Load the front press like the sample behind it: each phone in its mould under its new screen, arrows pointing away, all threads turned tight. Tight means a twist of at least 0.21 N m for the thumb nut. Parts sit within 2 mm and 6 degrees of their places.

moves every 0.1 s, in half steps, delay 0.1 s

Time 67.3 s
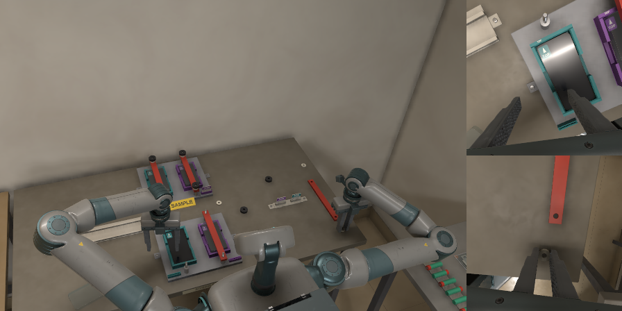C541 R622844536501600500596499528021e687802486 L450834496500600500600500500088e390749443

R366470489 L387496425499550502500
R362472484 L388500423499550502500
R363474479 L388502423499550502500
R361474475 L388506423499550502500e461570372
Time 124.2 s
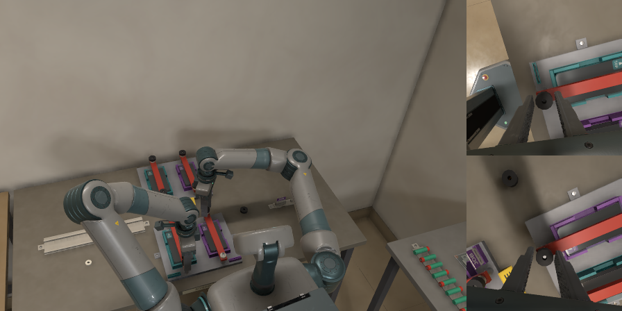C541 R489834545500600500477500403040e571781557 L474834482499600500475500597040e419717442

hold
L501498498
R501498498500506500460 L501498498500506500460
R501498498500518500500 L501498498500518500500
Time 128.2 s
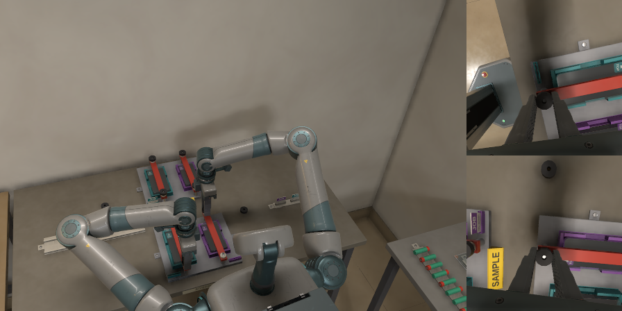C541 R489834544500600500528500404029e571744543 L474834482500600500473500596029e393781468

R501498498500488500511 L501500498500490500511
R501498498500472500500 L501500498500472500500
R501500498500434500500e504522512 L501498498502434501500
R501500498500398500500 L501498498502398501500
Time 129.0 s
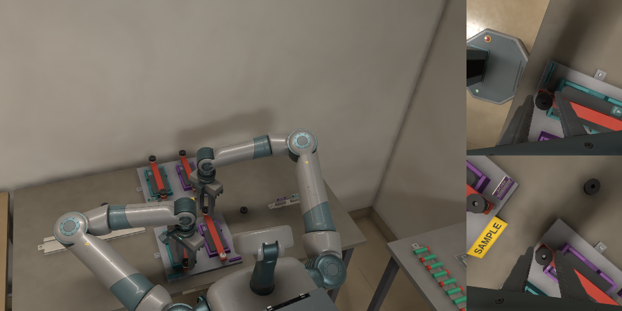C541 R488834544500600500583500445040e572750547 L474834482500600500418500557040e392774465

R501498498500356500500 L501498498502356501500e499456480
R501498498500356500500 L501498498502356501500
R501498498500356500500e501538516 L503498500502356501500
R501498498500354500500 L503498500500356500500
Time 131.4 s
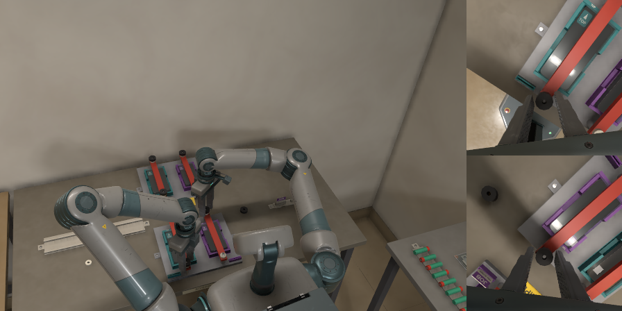C541 R489834544500600500449500414040e571780557 L474834482500600500536500593040e410726445

L501498498502402501500
L501498498
hold
hold
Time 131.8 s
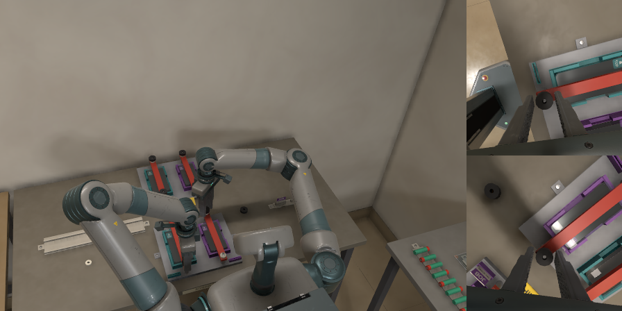C541 R489834544500600500451500413040e571780557 L474834482500600500476500597040e418718442

hold
L501498498500500500500
R501498498500506500460 L501498498500506500460
R501498498500518500500 L501498498500518500500
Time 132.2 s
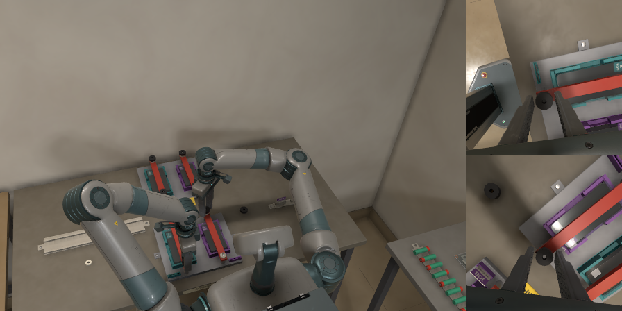C541 R489834544501600500451500413040e571780557 L474834482500600500474500596038e418718442

R501498498500546500500e501490498 L501498498500546500500
R501498498500584500500 L501500498500584500500
R501498498500616500500 L501500498500616500500e451552521
R503498500500634500500 L501500498500634500500
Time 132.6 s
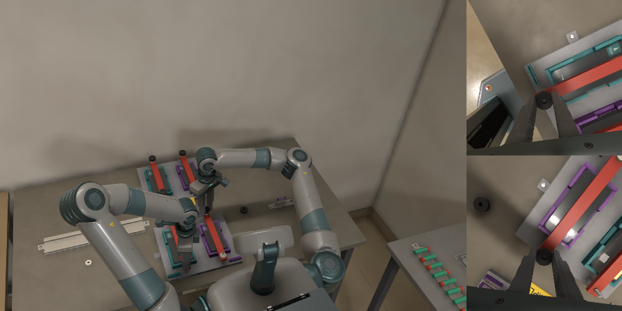C541 R488834544500600500427500432029e571779556 L474834482500600500504500600029e415720443

R503498500500642500500e501478496 L501500498500642500500
R503498500500644500500 L501500498500644500500
R503498500500644500500 L501500498500644500500e457562526
R503498500501644498500 L501500498500644500500
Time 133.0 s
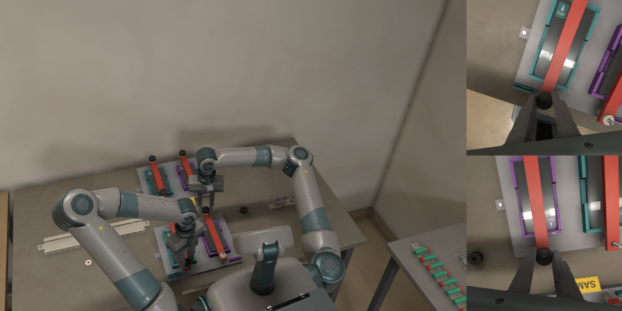C541 R488834544500600500400500505029e572776556 L474834482500600501575500566029e406730447

R503498500501644498500e497474493 L501500498500644500500
R503498500501646498500 L501500498500644500500
R503498500501646498500 L501500498499644502500e474554523
R503498500501644498500e500474493 L501500498499644502500
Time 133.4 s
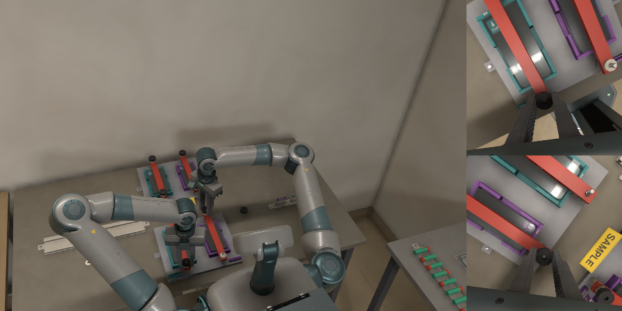C541 R488834544500600500436500577029e573772555 L474834482501600500600499490029e400740451

R504498498500644500500 L501500498499644502500
R504500498498644499500e500468490 L501500498500644500500
R504500498498644499500 L501500498500644500500
R504500498498644499500 L501500498500644500500e483550520
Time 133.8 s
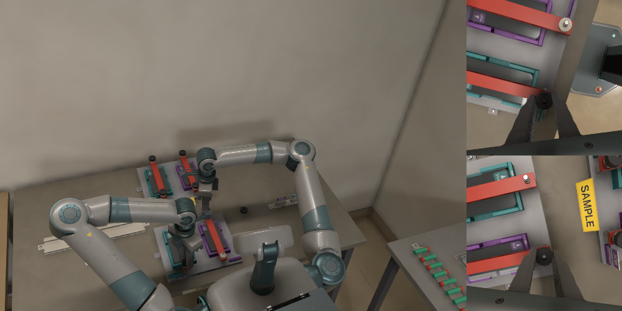C541 R488834544499600500513500599029e573767554 L474834482501600500560500420029e396748454

R504500498498644499500 L501500498500644500500
R504500498498644499500 L501500498500642500500
R504500498498644499500e496466488 L501500498500642500500e490546517
R504500498498646499500 L501500498500644500500
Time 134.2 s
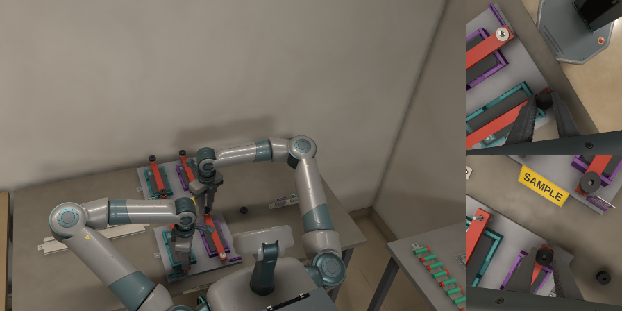C541 R488834545500600500582500558029e573761552 L474834482500600500483500401029e394756457

R504500498498646499500 L501500498500644500500
R502500497500644500500e494464484 L501500498500644500500
R502500497500644500500 L501500498500644500500
R502500497500644500500e491460479 L501500498500644500500e495546518
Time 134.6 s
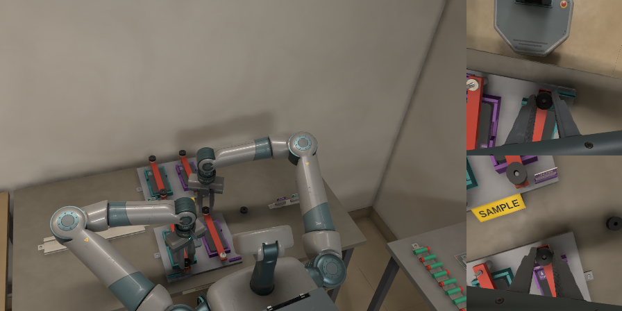C541 R488834545500600500598500479029e573755549 L474834482500600499416500446029e393763461

R502500497500644500500 L501500498500644500500
R502500497500644500500e488458475 L501500498500644500500
R502500497500620500500 L501500498500644500500
R501500498500576500500 L501500498500644500500e500544517
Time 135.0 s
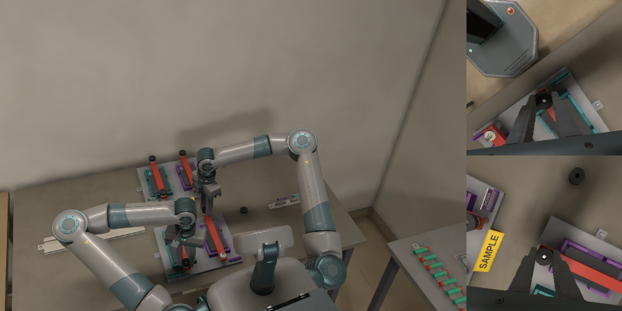C541 R489834544500600500551500414029e572748545 L474834482500600500403500525029e392771464

L501500498500644500500
L501500498500644500500
L501500498500620500500
L501500498500576500500
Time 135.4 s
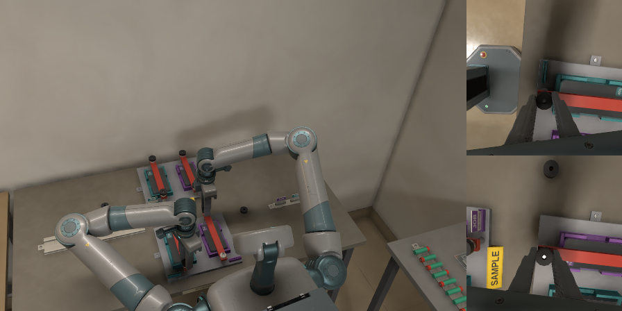C541 R489834544500600500530500405029e571745543 L474835482500600500452500588029e392778467

L501500498500536500500
hold
hold
hold
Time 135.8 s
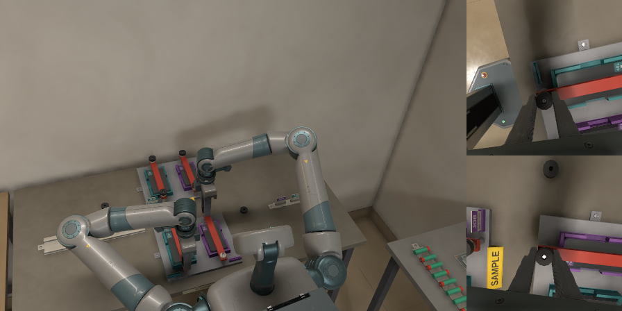C541 R489834544500600500530500405029e571745543 L474835482500600500474500596029e393781468

R501500498500488500511 L501500498500488500511
R501500498500472500500 L501500498500472500500
R501500498500438500500 L501500498500438500500e494480488
R501498498500404500500 L501500498500408500500
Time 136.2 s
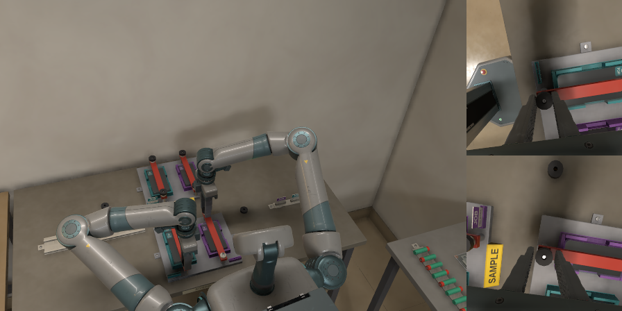C541 R489835544500600500538500408040e571745544 L474835482500600500465500594029e393781468

R501496498500382500500e507540522 L501500498500384500500
R501498498500372500500 L501500498500376500500
R501498498500368500500e503540520 L501498498500372500500
R503498500500368500500 L501496498502372501500
